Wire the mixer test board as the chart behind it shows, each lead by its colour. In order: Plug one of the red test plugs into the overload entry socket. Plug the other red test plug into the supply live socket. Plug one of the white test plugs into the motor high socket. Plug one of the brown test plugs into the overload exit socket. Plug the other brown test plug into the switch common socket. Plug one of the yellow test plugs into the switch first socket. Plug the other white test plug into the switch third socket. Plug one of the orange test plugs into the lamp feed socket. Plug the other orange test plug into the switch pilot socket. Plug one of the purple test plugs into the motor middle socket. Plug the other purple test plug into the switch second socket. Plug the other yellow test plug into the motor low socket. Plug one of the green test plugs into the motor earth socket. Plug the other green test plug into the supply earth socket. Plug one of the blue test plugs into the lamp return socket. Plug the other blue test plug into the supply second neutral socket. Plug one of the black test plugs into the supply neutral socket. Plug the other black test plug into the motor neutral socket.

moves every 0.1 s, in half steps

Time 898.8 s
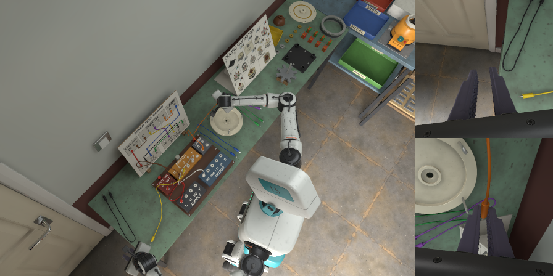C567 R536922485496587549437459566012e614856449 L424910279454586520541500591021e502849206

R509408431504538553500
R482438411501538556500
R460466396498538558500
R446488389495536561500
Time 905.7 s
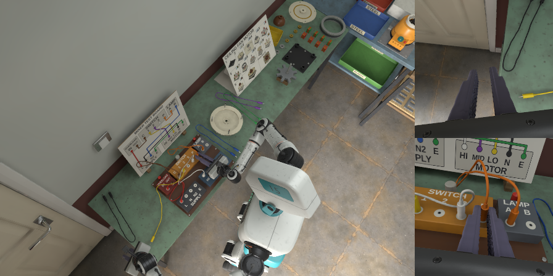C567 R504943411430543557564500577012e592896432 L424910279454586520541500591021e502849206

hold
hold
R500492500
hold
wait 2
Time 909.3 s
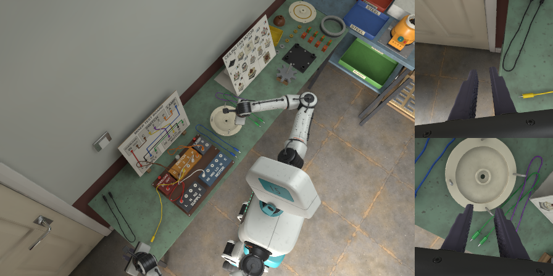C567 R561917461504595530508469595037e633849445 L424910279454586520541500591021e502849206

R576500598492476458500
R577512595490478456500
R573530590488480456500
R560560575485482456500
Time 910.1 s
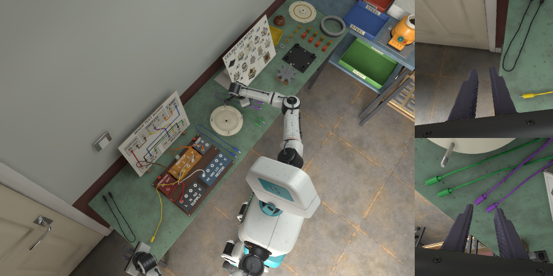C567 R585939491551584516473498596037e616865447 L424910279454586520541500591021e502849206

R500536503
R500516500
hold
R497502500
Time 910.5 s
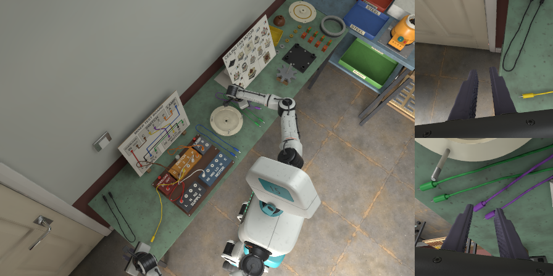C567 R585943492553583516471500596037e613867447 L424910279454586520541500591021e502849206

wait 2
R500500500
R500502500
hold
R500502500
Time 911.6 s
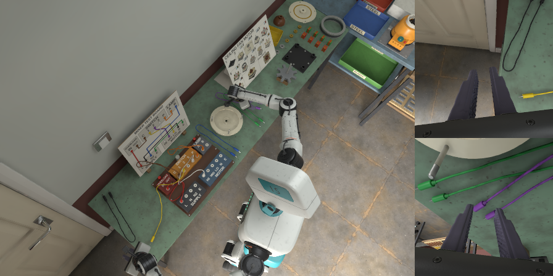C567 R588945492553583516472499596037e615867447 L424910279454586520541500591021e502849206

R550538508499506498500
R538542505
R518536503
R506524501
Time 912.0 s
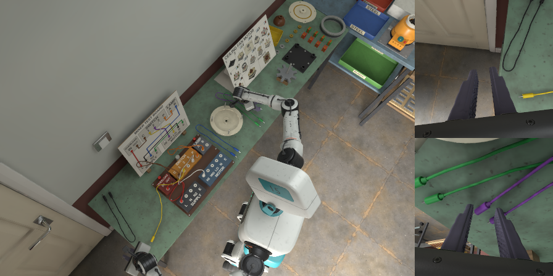C567 R596953494554583514474500597037e617868446 L424910279454586520541500591021e502849206

R503512500
hold
R500502500500500500464
hold
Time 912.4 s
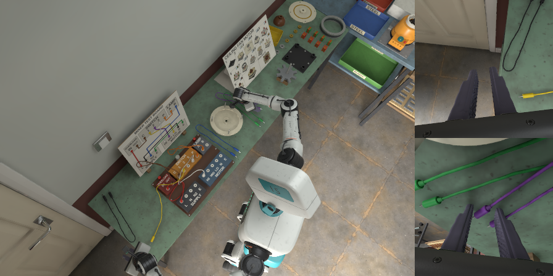C567 R596955493554583514474500597037e617868446 L424910279454586520541500591021e502849206

hold
hold
hold
hold
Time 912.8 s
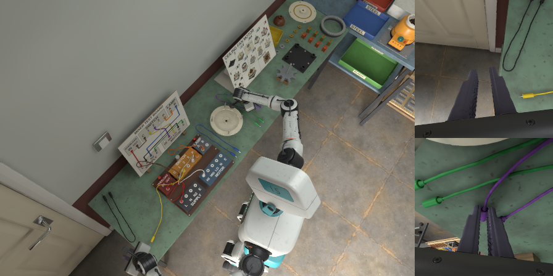C567 R596955493554583514474500597012e617868446 L424910279454586520541500591021e502849206

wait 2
R498496501
R497484503
R492462506503500503500
R489440509502498506500
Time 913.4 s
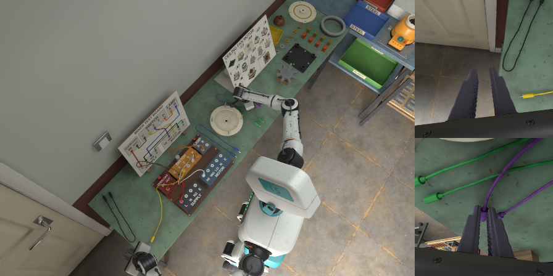C567 R595951494553583515474499597012e618867447 L424910279454586520541500591021e502849206

R487420513503492513500
R486406514505486519500
R481392515510482525500
R477384516512478531500
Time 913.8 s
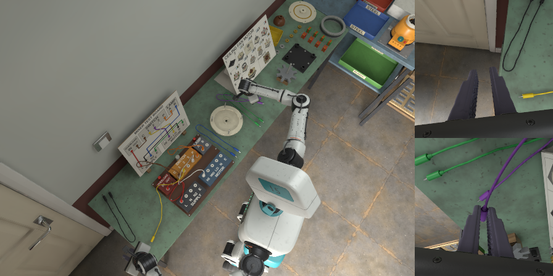C567 R592931497540589524465490593012e630854446 L424910279454586520541500591021e502849206

R480380516513474536500
R481378515516470539500
R483376514518468542500e592422436
R486374511519468546500
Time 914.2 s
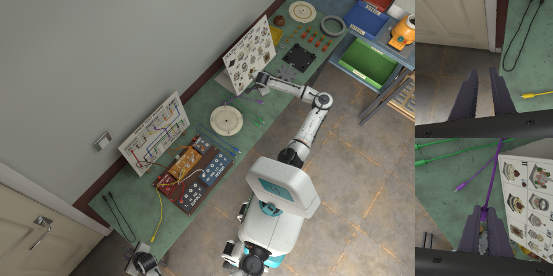C567 R588903501506591541452467581012e648834435 L424910279454586520541500591021e502849206

R491374508522466546500
R494372505525464547500
R495368504526464548500
R498366504529466549500e564548430
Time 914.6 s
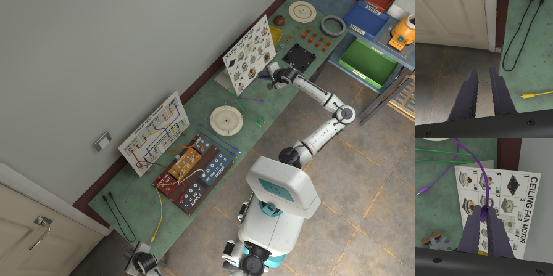C567 R586875502463576553451436559012e667830416 L424910279454586520541500591021e502849206

R500366503532466549500e548576451
R500366500532466549500
R498364501532470546500
R498362501531472542500
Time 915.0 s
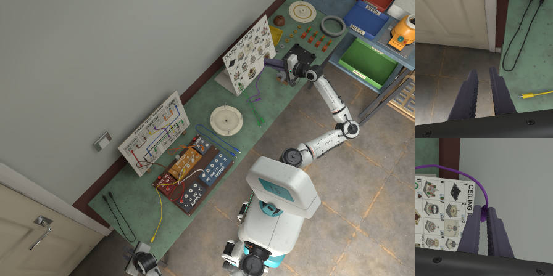C567 R586845502427543554469410530012e674847409 L424910279454586520541500591021e502849206

R497362500530474540500
R499364498527478537500
R497364497525482534500
R496368495520486528500
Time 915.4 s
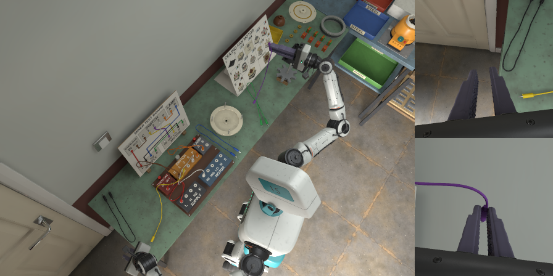C567 R586815502411510545492401506012e668856418 L424910279454586520541500591021e502849206

R491380489512492518500
R489398483506496508500e475464533
R486424480e485464520
R484448480
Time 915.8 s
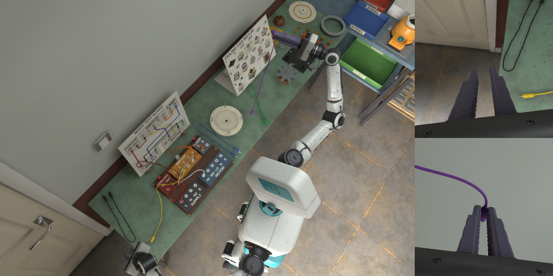C567 R584792498409500541500400500012e662850425 L424911279454586520541500591021e502849206

R486470483
R491484489
R496492495
hold
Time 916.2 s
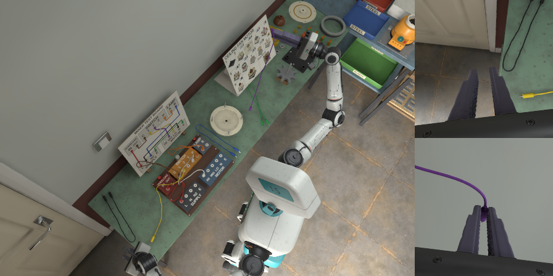C567 R581788496409500541500400500012e661848426 L424910279454586520541500591021e502849206

hold
hold
hold
hold
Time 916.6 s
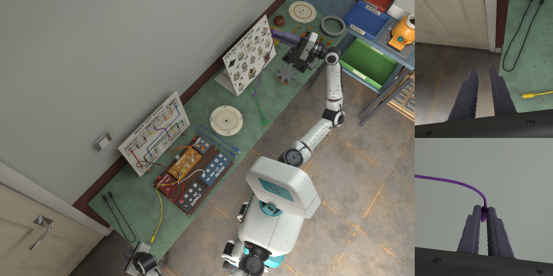C567 R581788496409500541500400500012e661848426 L424910279454586520541500591021e502849206

hold
hold
hold
hold
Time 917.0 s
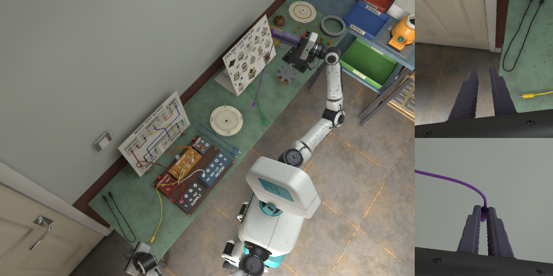C567 R581788496409500541500400500012e661848426 L424910279454586520541500591021e502849206

hold
hold
hold
hold
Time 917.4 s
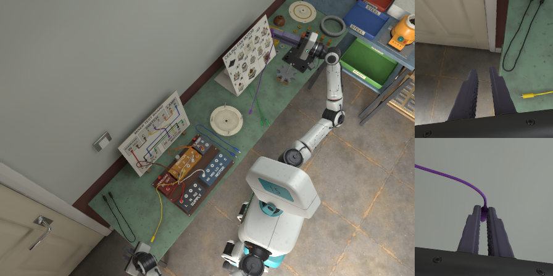C567 R581788496409500541500400500012e661848426 L424910279454586520541500591021e502849206

hold
hold
hold
hold
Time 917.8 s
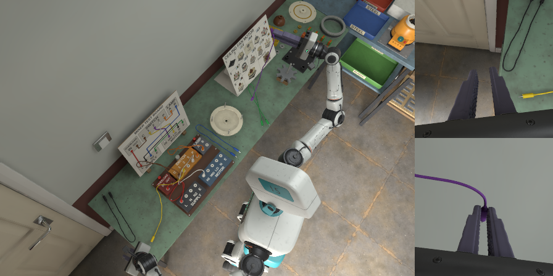C567 R581788496409500541500400500012e661848426 L424910279454586520541500591021e502849206

hold
hold
hold
hold
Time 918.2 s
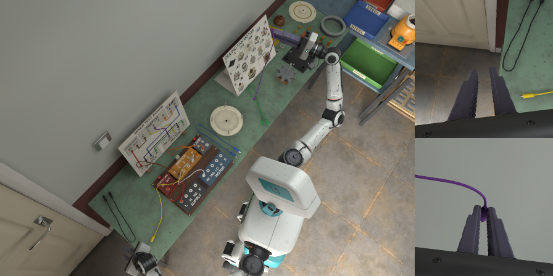C567 R581788496409500541500400500012e661848426 L424910279454586520541500591021e502849206

hold
hold
hold
hold
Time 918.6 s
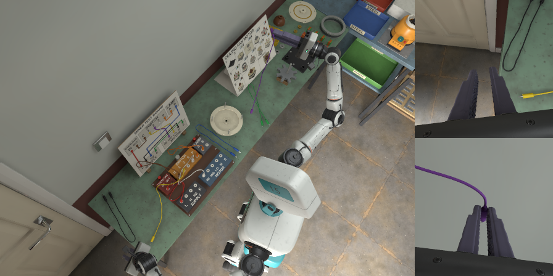C567 R581788496409500541500400500012e661848426 L424910279454586520541500591021e502849206

hold
hold
hold
hold
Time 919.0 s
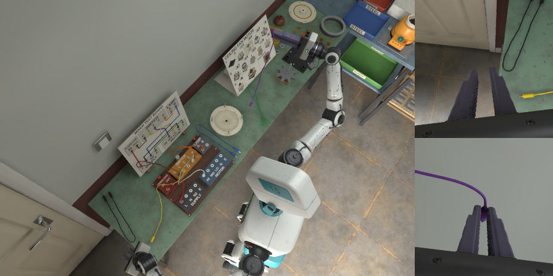C567 R581788496409500541500400500012e661848426 L424910279454586520541500591021e502849206

hold
hold
hold
hold
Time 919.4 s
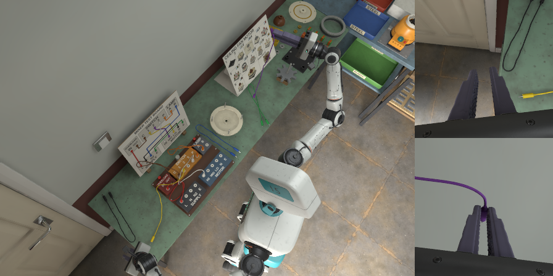C567 R581788496409500541500400500012e661848426 L424910279454586520541500591021e502849206

hold
hold
hold
hold
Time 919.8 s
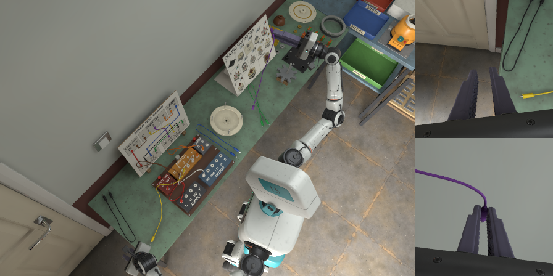C567 R581788496409500541500400500012e661848426 L424910279454586520541500591021e502849206

hold
hold
hold
hold
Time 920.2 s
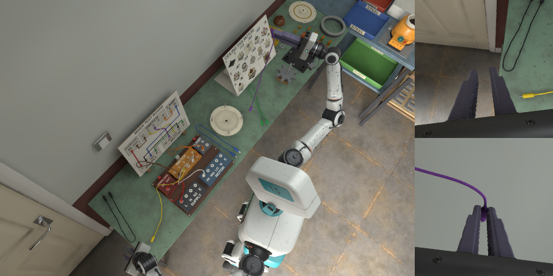C567 R581788496409500541500400500012e661848426 L424910279454586520541500591021e502849206

hold
hold
hold
hold
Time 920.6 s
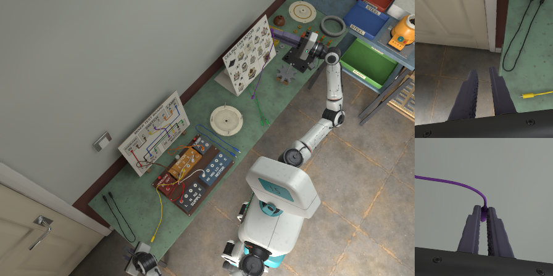C567 R581788496409500541500400500012e661848426 L424910279454586520541500591021e502849206

hold
hold
hold
hold
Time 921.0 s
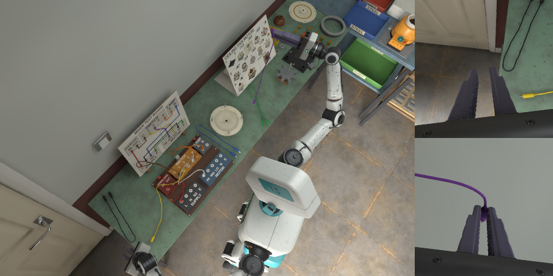C567 R581788496409500541500400500012e661848426 L424910279454586520541500591021e502849206

hold
hold
hold
hold
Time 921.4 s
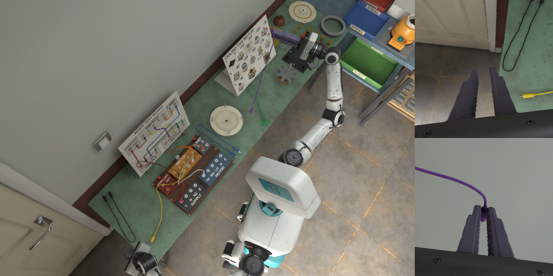C567 R581788496409500541500400500012e661848426 L424910279454586520541500591021e502849206

hold
hold
hold
R495500491500498500500 L505492503500500500503
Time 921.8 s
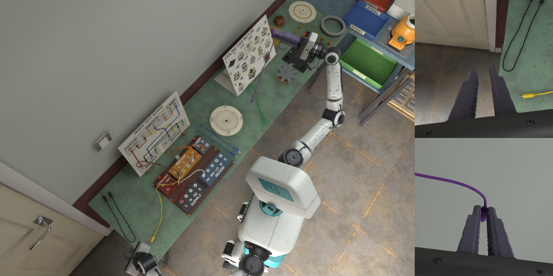C567 R581788496409500541500400500012e661848426 L424910279454586520541500591021e502849206

R488500482500496500500 L516482513500502500500
R479500468500492500500 L540480537502510499500
R469500455500486500500 L569486560500516497500
R457500437500480500500 L587492576500522497500
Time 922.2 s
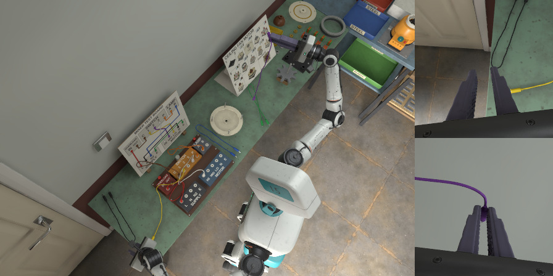C567 R577788489407500536500400500012e661849426 L433907286456587523547500588024e502849207

R444500421500476500500 L593498584503526497500
R437500407500474500500 L596502587503528497500
R432500396500472500500 L597502586503528497500e479498519
R428500391500470500500 L597500586504530499500e477494526
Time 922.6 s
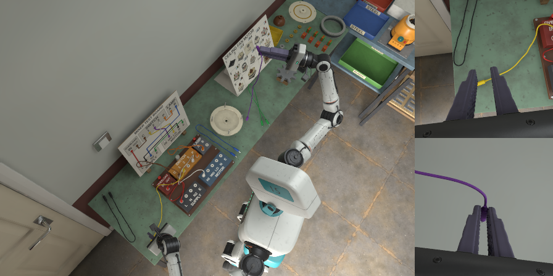C567 R563788469402500518500400500012e660850427 L454907305463587533564498577024e498849210

R428498391500468500500 L596500584504532499500e474498531
R429500390500468500500 L597500586506532498500e468500536
R429500390500470500500 L596500587507534499500
R432498390500470500500 L596500587507534502500
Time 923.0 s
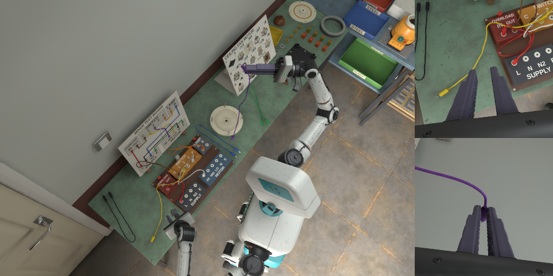C567 R547788445400500495500400500012e655849432 L475907324472585545580495559024e492849219

R432500390501470502500 L597500586508532504500
R437514397501472502500 L597500586510532502500
R443528407500474500500 L597500586510532502500e465510577
R454544424500478500500 L597500586509530505500e466510592
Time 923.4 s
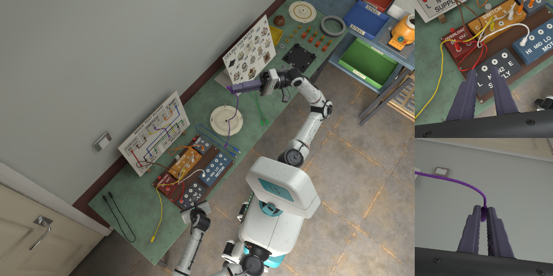C567 R533791422404500474500400499012e648847437 L497907343482581555592495538024e483851235

R465560441498484501500 L596500584509530505500e472514599
R477566459498490501500 L596500584511528504500e480520603
R486564476500492500500 L595498586511526504500e488522610
R493550488 L596500584509526505500e498524615
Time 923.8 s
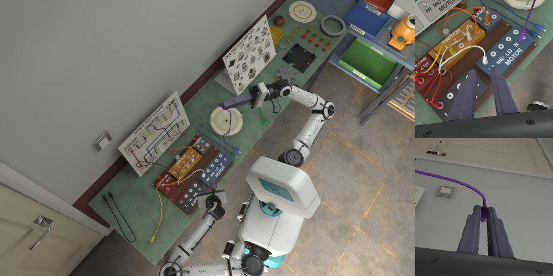C567 R527804412406499465501400500012e651849435 L519907361492577564598497517024e479855259

R497536497 L595506583509524505500e508524615
R500518500 L582514573509518505500e515524601
L568524558508514504500
R500500500 L540526534
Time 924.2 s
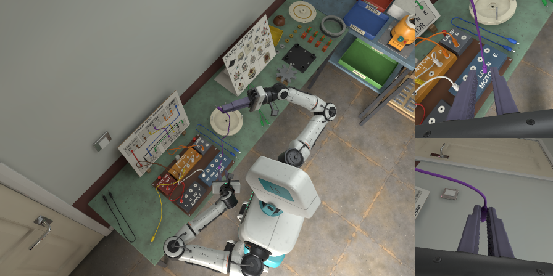C567 R527809412407499464501400500012e653850433 L537910377498573569600500502024e482861281

L517522515
L503512503
hold
hold
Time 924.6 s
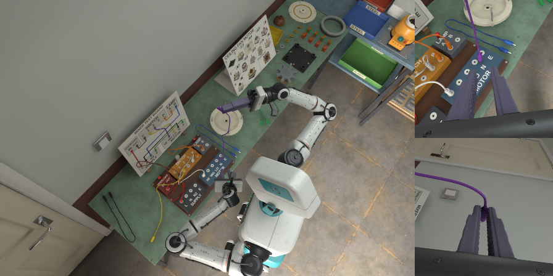C567 R527809412407499464501400500012e653850433 L539913379499572569600500502024e483864284

hold
hold
hold
hold
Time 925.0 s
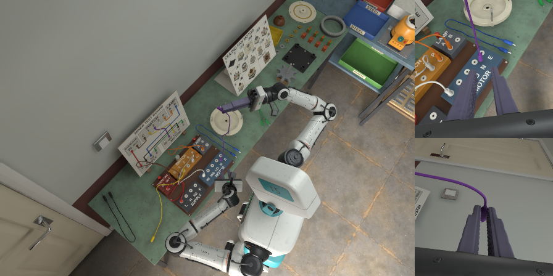C567 R527809412407499464501400500012e653850433 L539913379499572569600500502024e483864284

hold
hold
hold
L499510508
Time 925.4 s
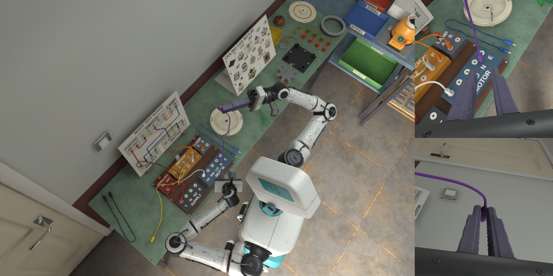C567 R527809412407499464501400500012e653850433 L539913379499572569600500502024e483864284

L498522520
L495536532500502503500
L494544541501502504500
L494548543501500504500
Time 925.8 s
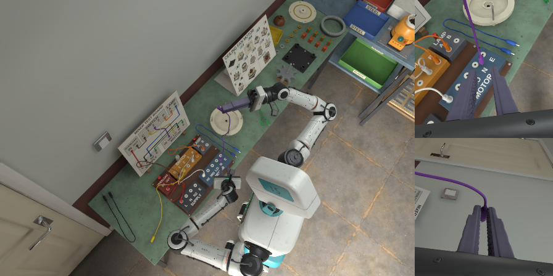C567 R527809412407500464501400500012e653850433 L538920386498572569600502501024e485868287

L494548543502500506500e517522527
L494548543
L494548543501500504500
L494546541
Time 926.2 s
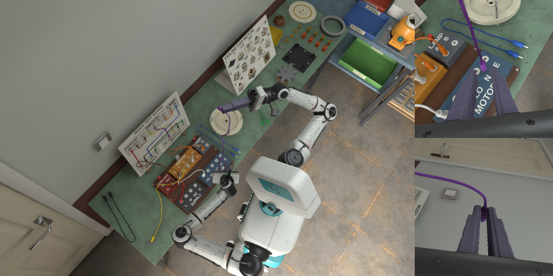C567 R527809412407500464501400500012e653850433 L537931396496571570600505501024e489873293

L496542539
L497530531
L498520520
L499512511
